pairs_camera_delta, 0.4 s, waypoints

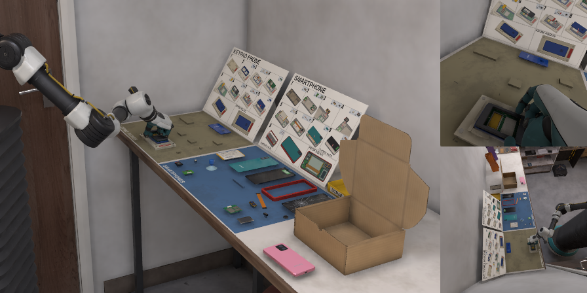R -238 -40 2559, -20 72 67, 88 -17 45, 24, tips 16 20 107, 16 73 108, 7 44 67, -10 41 60, -21 41 54. Base. Camera 956, 1 -93 -38

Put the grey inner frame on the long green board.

position x=+0 y=+4 z=+1 rotation rx=+3.1 ry=-0.7 rz=+1.8 grip=-15 thumb thumb_x=+0 thumb_y=+3 thumb_z=-1 index index_x=+0 index_y=-4 index_z=-1 middle middle_x=+0 middle_y=+0 middle_z=-1 ring ring_x=+0 ring_y=+0 ring_z=+0 little little_x=+0 little_y=+0 little_z=+0 | base forward=+0 left=+0 turn_left=+0.0
